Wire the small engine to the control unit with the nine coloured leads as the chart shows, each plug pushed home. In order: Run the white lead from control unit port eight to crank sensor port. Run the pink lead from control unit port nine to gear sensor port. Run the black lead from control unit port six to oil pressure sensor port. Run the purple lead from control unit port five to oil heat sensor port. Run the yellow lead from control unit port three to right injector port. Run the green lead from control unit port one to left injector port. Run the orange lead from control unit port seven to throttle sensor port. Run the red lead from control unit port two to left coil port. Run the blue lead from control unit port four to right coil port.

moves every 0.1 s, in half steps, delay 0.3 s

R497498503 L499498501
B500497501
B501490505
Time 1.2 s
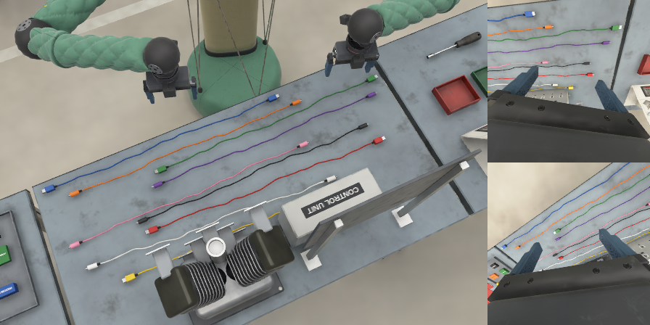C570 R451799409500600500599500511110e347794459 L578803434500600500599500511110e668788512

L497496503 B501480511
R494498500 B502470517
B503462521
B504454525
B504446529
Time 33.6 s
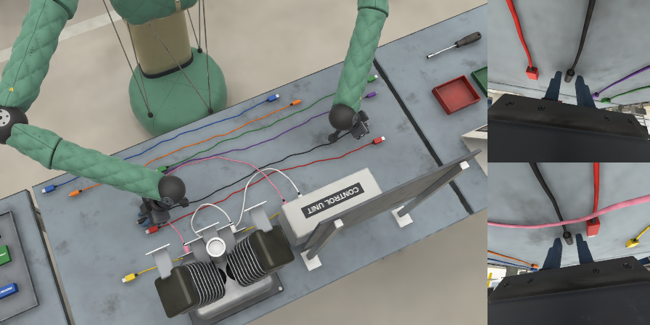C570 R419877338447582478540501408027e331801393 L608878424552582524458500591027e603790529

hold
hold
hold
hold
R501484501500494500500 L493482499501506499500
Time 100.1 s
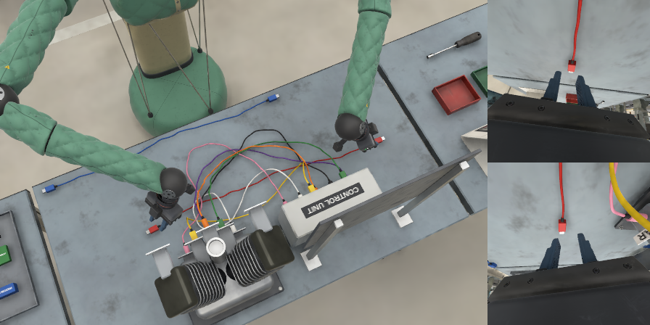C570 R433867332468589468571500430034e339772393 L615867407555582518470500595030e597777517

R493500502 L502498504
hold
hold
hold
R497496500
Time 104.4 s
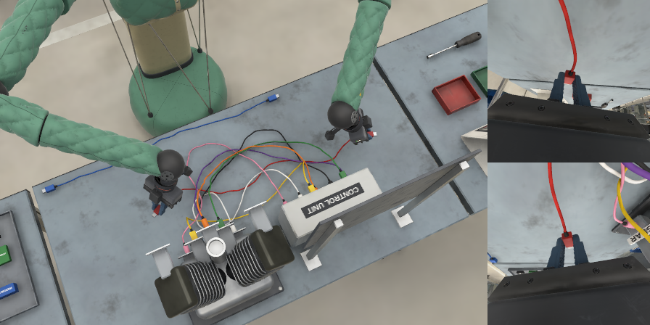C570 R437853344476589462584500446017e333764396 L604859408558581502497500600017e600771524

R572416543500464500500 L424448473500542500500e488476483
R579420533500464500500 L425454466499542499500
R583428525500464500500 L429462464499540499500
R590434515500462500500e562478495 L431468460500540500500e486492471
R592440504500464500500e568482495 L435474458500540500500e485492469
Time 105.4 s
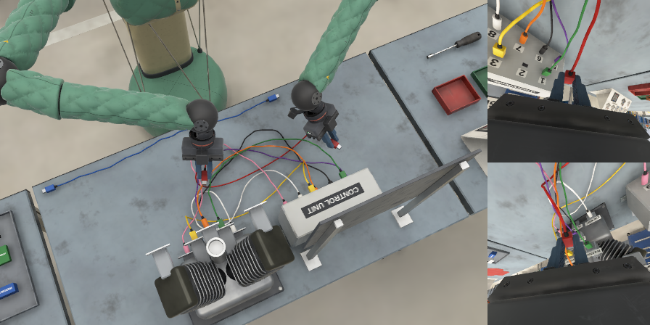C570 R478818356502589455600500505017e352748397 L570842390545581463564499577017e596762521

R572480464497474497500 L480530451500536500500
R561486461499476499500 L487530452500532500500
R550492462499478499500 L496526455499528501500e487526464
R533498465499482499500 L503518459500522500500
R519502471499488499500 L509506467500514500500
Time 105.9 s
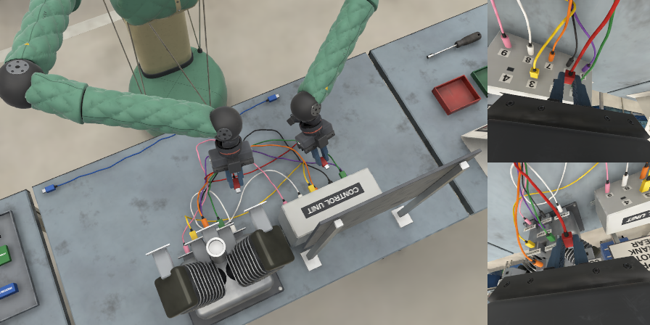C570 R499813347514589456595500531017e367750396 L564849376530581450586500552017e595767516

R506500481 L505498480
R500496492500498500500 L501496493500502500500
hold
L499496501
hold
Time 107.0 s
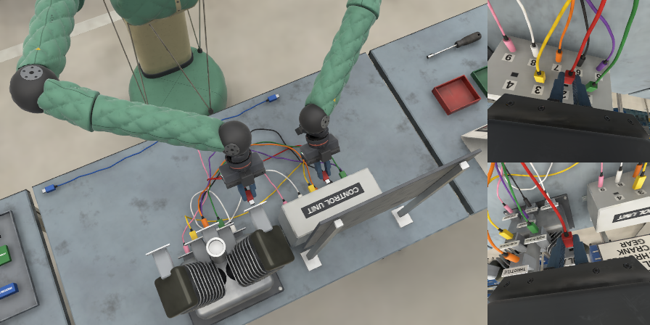C570 R505813340518589458592500540017e371753395 L566852369524582447591500541017e594769512

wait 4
R500498494 L500494497
R502498489500498497500 L503494491497500500500
R504498487 L504494487
R502498489 L502496489
R505496488 L502494489
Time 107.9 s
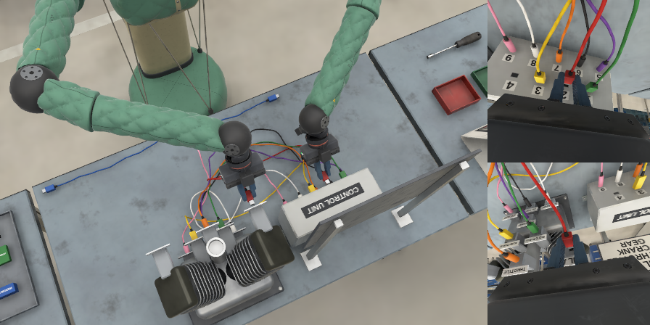C570 R505813339518589458592500540017e372753395 L566852368524581447591500541017e594769512

R504496487 L504496487
R507496484 L507494484
R506496481 L506494481e483508468
R506496481 L505494483
R504496484 L507494484
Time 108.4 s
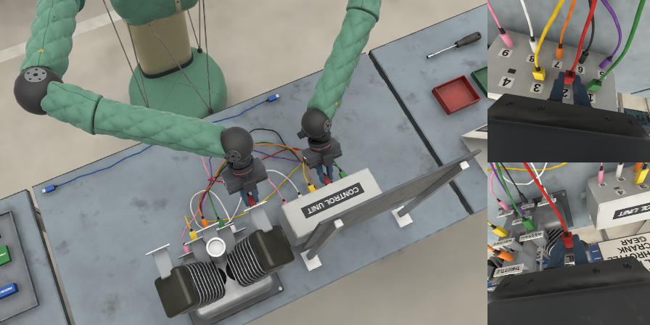C570 R507814336519589458591499541017e374755395 L567852365524581447591500541017e593770510

R504496487
hold
hold
hold
R500498494 L501494496
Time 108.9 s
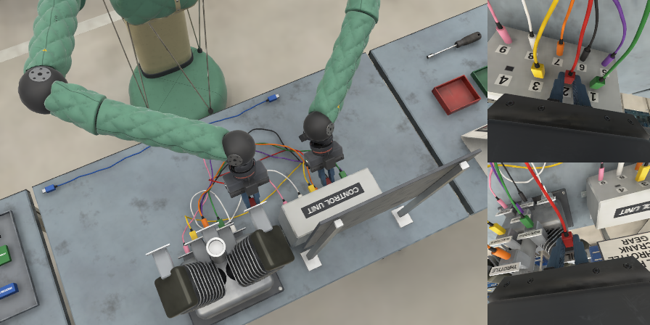C570 R508813334519589459591500541017e376756395 L568852363523582448591500541017e591770508

R499498499 L500494500
R497498503 L497494503
L497494503
R497496503 L497494503
hold
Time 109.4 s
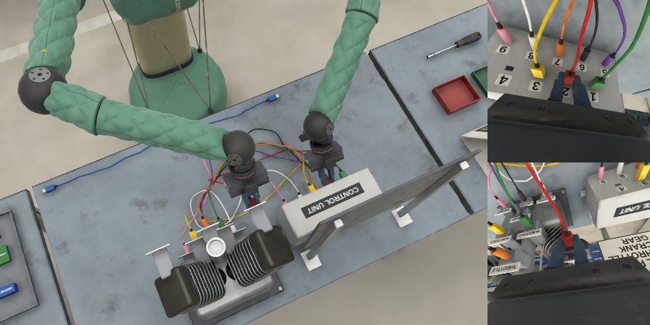C570 R508813334519589458591499541017e376755395 L568852363524581447591501541017e592770508

hold
R497496503499500499515 L497494503501500499515
R497496503499500499510 L497494503501500499510
hold
R497496503500500500500
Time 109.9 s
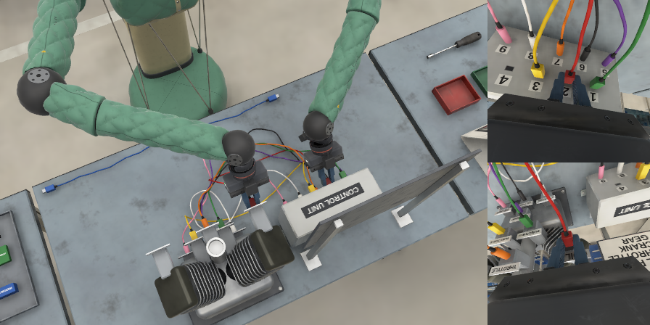C570 R508813334519589458591500541017e375755395 L568853363524581447591500541017e592770509

R496498502
hold
hold
hold
R495488506 L495490506
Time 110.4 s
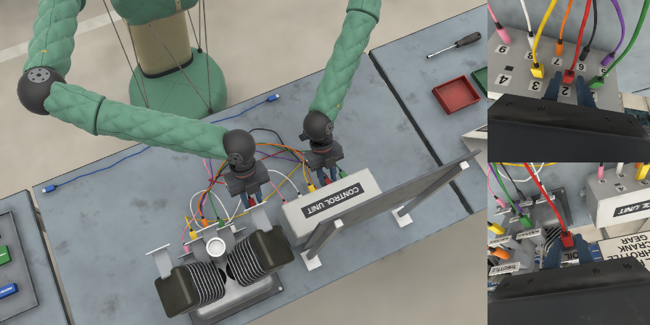C570 R508814335519589458591500541027e375755395 L568852363524581447591500541027e592770509

R492476512 L492478514
R481466518500502500503e500492503 L489468523500498500509
R463464523499506499500e483486503 L484468529500496500500
R441470525499508499500 L481474532500494500500
R423482524500512500500 L479478535500492500500e499492501
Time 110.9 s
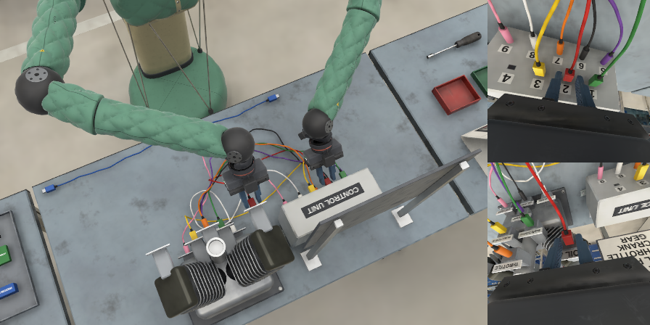C570 R506809337519589458592500540030e373753395 L567849366525581447591500542036e593768511

R409494522500514500500 L479484538500488500500e497494497
R400506522499518499500 L477488542500484500500e499496499
R390516524497520500500 L476492546500482500500e500500500
R389520525499524501500 L473492549500482500500e499496499
R388526524499526501500 L473496552501480499500
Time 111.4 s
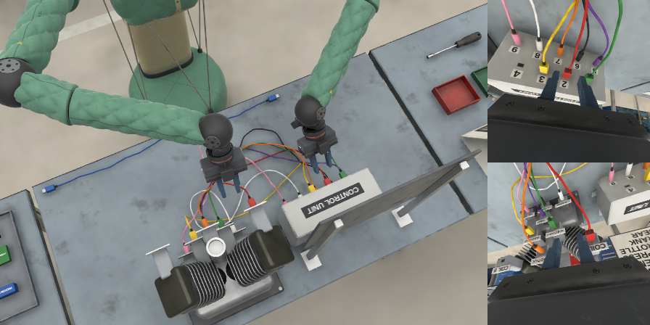C570 R487807342515588454595499530030e355748397 L563845374529581449587500549036e594764515

R385532521500528500500 L472498553501478499500
R385534521499528499500 L471502555500478500500
R386536519497530500500e434518512 L469504556501476501500e497502489
R390538521499530501500e442516512 L469506556501474501500e492500485
R390540521499532501500e445520512 L469508559500474500500e492502482
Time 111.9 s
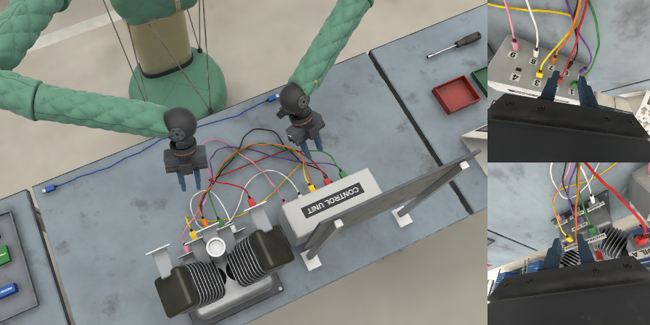C570 R458815347505587451600499508030e332750400 L556844387538581455577500564036e595763518

R390544518499534501500 L471510560500472500500e492506482
R390544518496536502500 L470512562500472500500e491504481
R390544518496536502500 L467514562501472501500
R390544521499536501500 L468514563503472500500
R392544519499534501500 L470516562503470500500
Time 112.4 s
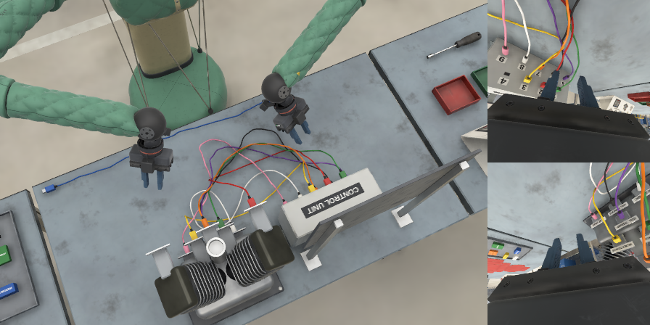C570 R430826351490586449598499479030e314754405 L548847402547581465559501581036e595762518

R390548521499536501500e451530517 L471518563500470500500e491512475
R392548519497536503500 L471520563500470500500e491514475
R393546521497534503500 L471520563500470500500e492514476
R395548522497534503500 L471522563501472501500e492522476
R395548522499534501500 L472522559501472501500e494522478
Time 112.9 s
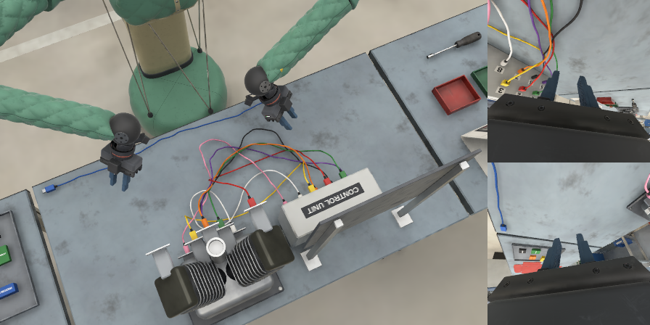C570 R402838356474584453587499450030e297762411 L540852418554581478537500593036e594763515

R396546521500532503500 L475522556500474500500e492518479
R395548519500532503500 L476524557500474500500
R397548519497530503500 L478522556500474500500
R399546520497528503500e453530533 L481522553501474501500
R402548520500526503500 L482522549501478501500
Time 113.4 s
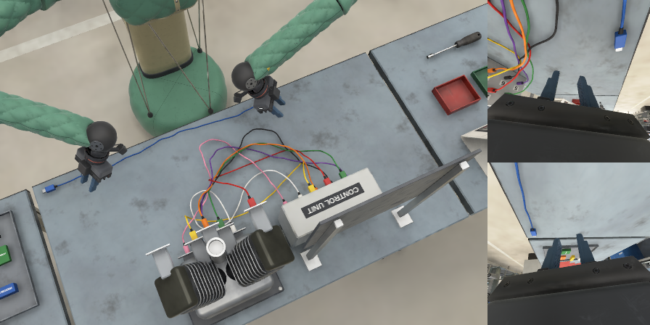C570 R372853360459583463566500425030e281772420 L532859434557582493511500599036e593767511

R407544517500524503500 L485524546500480500500
R411546516499524501500e461548532 L486526544500480500500
R424538514499520501500e468542528 L489524541500482500500
R440532512500516500500 L491522536500484500500
R458522507500514500500 L495522531500486500500
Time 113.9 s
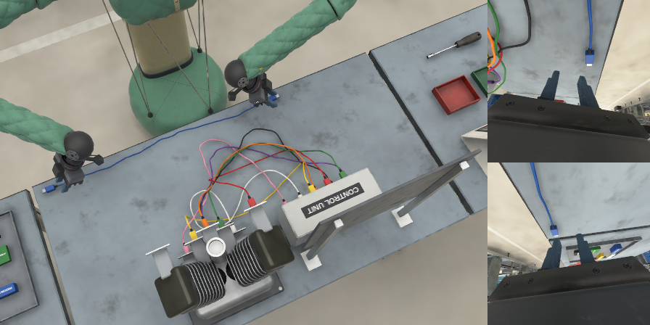C570 R348866364450582472548499412030e267781431 L528866445557582505492500600036e593773509

R472516507500512500500 L498520526501488501500e497514492
R489504503 L499510516e498504493
R497498503 L500500506e494504492
hold
hold
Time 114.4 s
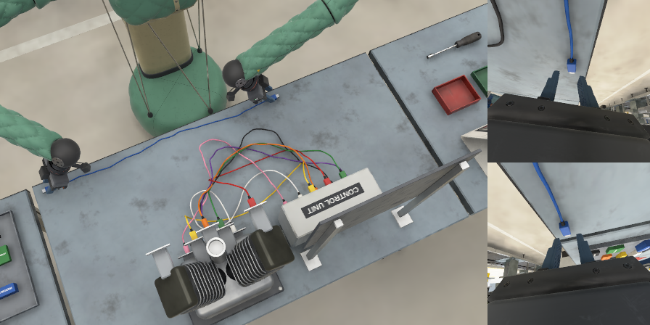C570 R339871365448582477540500408030e262786436 L526870451556582510483500598036e593777509

hold
hold
hold
hold
R503496503 L504500504
R504496504 L506500505
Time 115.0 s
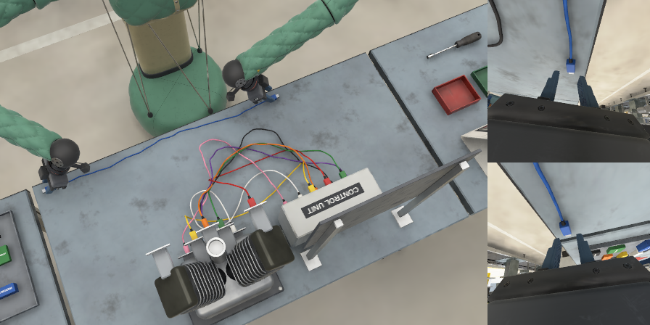C570 R339871365448582477540500408030e262787436 L526870451557582510483500598036e593777509

hold
hold
hold
R506506508499502501500 L504510504499502499500
R512518511500504503500 L509524505499504499500
R510526510 L509532505500504500500
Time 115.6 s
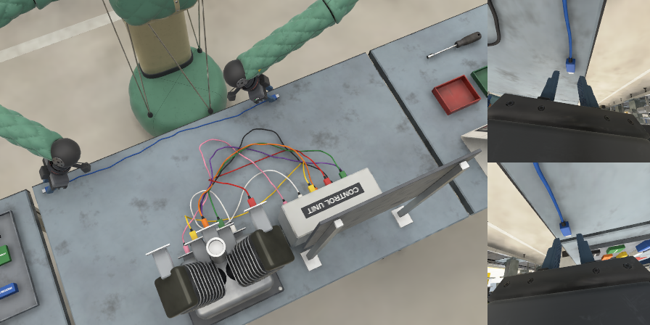C570 R340871365448582477540500408030e262787436 L527870451556582510483500598036e594777510

R506528505e518498478 L504530504
R502518504e511496485 L500520503
R500506503 L499508501
hold
hold
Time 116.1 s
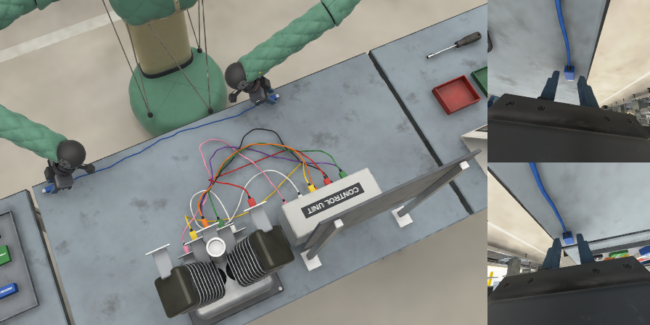C570 R341877367447582478538500408030e265787433 L528877452557582509485500599036e594780509

R500496503499500499470 L500496503499500501464
hold
R500496503500500500500
hold
R501496501
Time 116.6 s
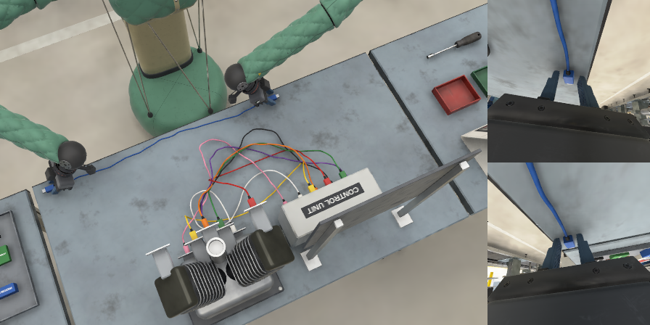C570 R341878367447582478538500408024e265787433 L528878452557582509485500599028e594780509

hold
hold
hold
R504482504500496500500 L499486501500504500500
R511468502500490500500 L496472499500510500500
R528452496500480500500 L494460489500516500500
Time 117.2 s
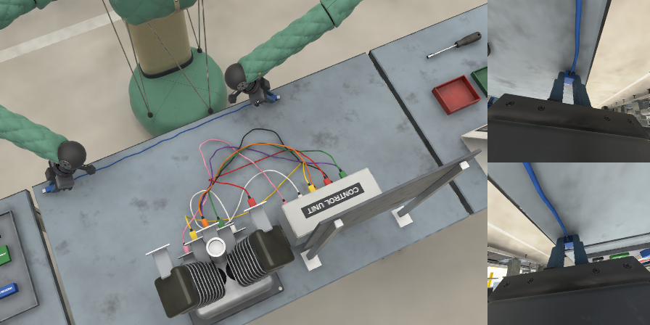C570 R341878367447582478538500408017e265787433 L528878452557582509485500599017e594780509

R546444486500472500500 L495458476500520500500
R564436472500466500500 L499458460500522500500
R577432465500462500500e541468462 L502456448500526500500e485466486
R585432462500460500500e544462459 L505456439499528499500e485466486
R589430460499460499500 L505456431499530499500e484468485
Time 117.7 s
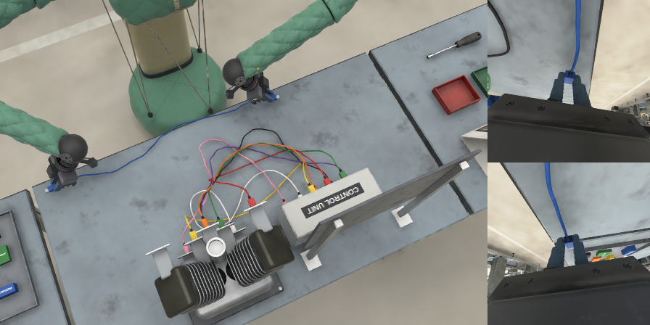C570 R352865362453582467558500418017e266784431 L527868445557582500501500600017e593775509

R593430459499460499500 L507458422499534499500e487476485
R593432459500460500500 L507462416500536500500e488478486
R592434457500460500500 L511464412499536501500e487480488
R592440457499460499500 L511468406499536501500e487488485
R595436454499458499500 L512470402497538500500e487492482
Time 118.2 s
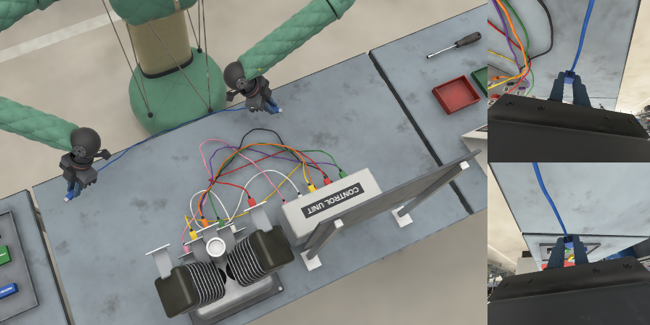C570 R373850352466582454581500441017e277774423 L528859427556581485527500596017e590766507

R595436454499458499500 L512474402499538499500e487496479
R596438456500458500500 L512478399499538499500e486502476
R596440456499460499500 L512482399499538501500e486506476
R595440454499460499500 L514486403499538501500e486508476
R595444454499460499500 L515490408497536500500e486510476
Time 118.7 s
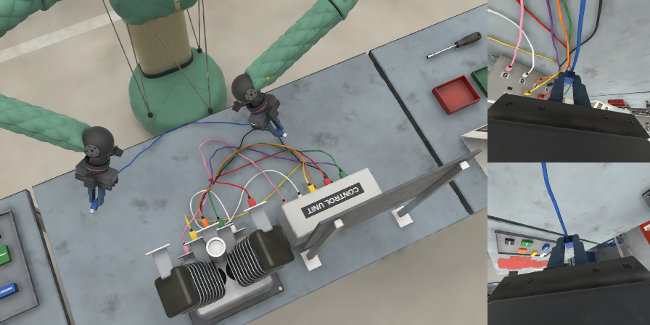C570 R397835341485582445597500474017e289766415 L531852401549581468556499583017e588763504

R593442453500460500500 L515492410497534500500e485516472
R595444451500458500500 L513494413499532501500e485520469
R592448452499458499500 L514498420499530501500e485522469
R585454453499462499500 L515500429499528501500e485524469
R576462454499464499500 L513502436499526499500e483526468
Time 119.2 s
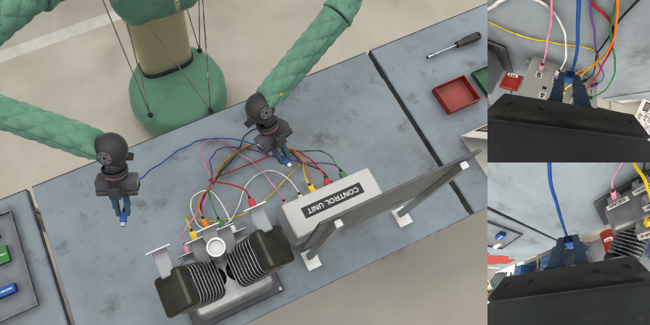C570 R421821328505582444600501510017e302760409 L535850377536581455579500562017e585763500

R565470457499468499500 L514502444499522499500e485522472
R541486465499476499500 L513504457499516501500e485522472
R522496474500486500500 L510504469499512501500
R511498485500492500500 L505502483499508501500
R505498494 L504498496
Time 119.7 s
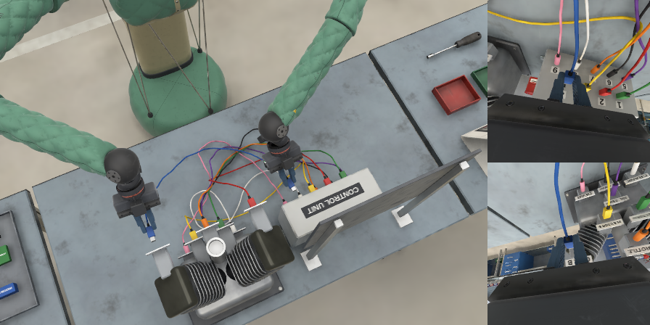C570 R439813316522582447592500538017e314758404 L539852360526581448590500544017e583766495

hold
L501496501
hold
hold
hold
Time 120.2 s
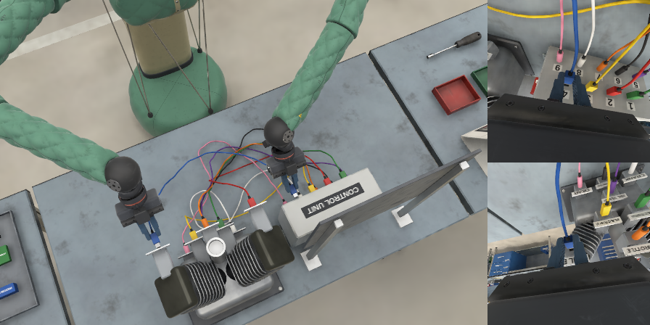C570 R441814313524582448591500542017e316759403 L540852357524581447591500541017e583767495

hold
R503496497 L506498500501500499500
R505496491 L508498494
R508496488 L510500490
R508496488 L508498488
R508496488 L508498488
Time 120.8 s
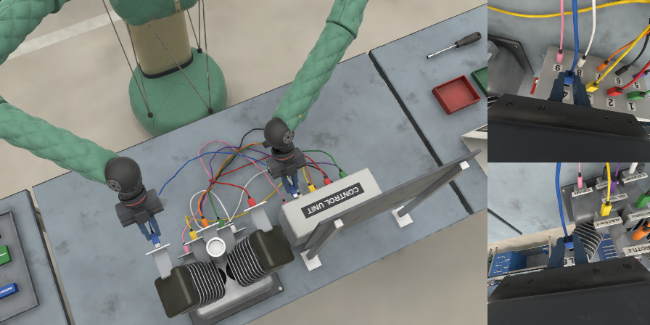C570 R441814312524582448591500542017e317759402 L540852356524581447591499541017e582768494

R508498486 L508496488
R509498484 L511498485
R512498481 L511498483
R512498481 L509498484
R509500484 L509498484
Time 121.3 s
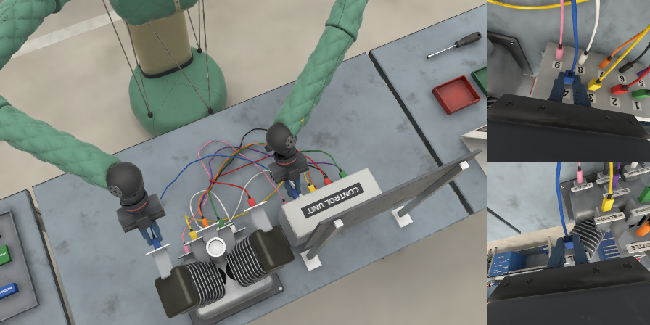C570 R442814309524583449591500542017e320759401 L542852353524582448591499541017e581769492

R508500483 Le487506482
hold
hold
R507500490
L507498493
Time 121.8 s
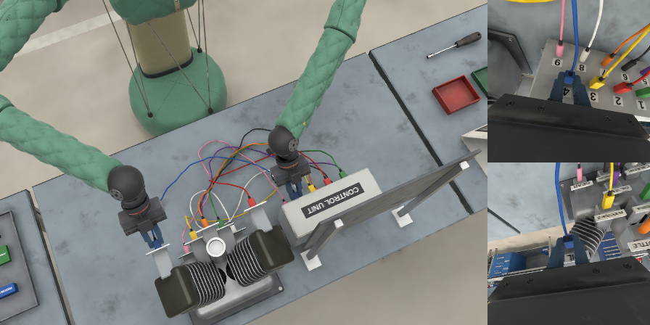C570 R443813307523583450591500542018e322760400 L543852352524582448591499541017e579769490

R504500496 L506498497
R501500501 L503498503
R502500504 L502498504
R500500506 L500498506
hold
hold
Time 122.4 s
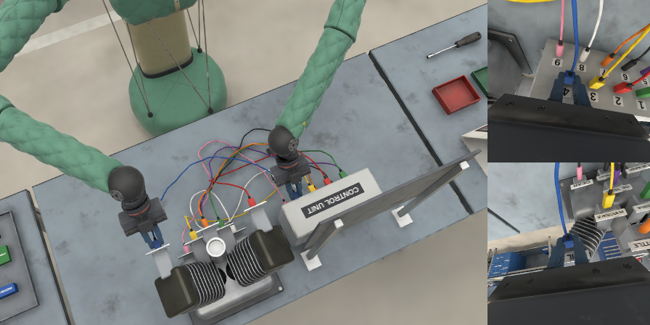C570 R443813307524583449591500542017e321759400 L543852352524582448591499541017e580769491

R500498506500500500515 L500498506500500500514
R500498506500500500510 L500496506500500500510
hold
hold
L502496504
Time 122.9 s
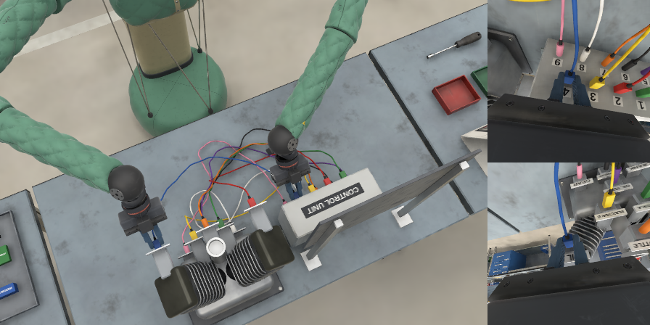C570 R443814307524582448591500541020e320759401 L543852352524581447591499541017e580768492

hold
R499490507 L499490507
R495478514 L495478514
R490468529504500501513 L490464529503500503513
R484464543509500503500 L483452544507500504500e502478510
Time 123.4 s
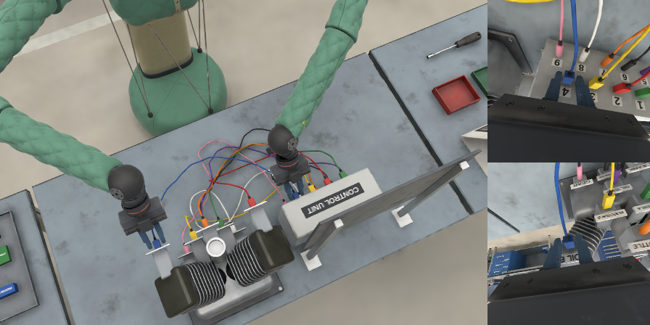C570 R443814308524582448591500541027e320759401 L542852352524581447591499541027e581768492

R479462554513500507500e502484504 L478444556513500507500
R474462563517500508500e500480506 L472440565517500508500
R473466567519500509500 L471438569522500509500
R473470567520500511500 L471438569522500509500
R474472566520500511500 L471442566522500509500
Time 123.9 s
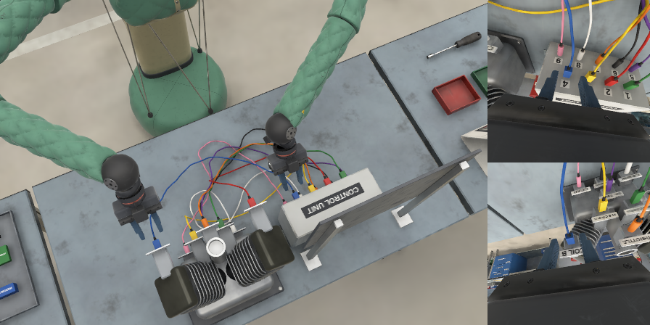C570 R438805318521587455591500541040e314755404 L537841363521586454591500541040e583760498

R477472560517500508500 L474446560519500509500e499478510
R479476552513500504505 L480454550513500507505
R484480540 L486464539
R490484526 L491480524
R498490514 L496488510
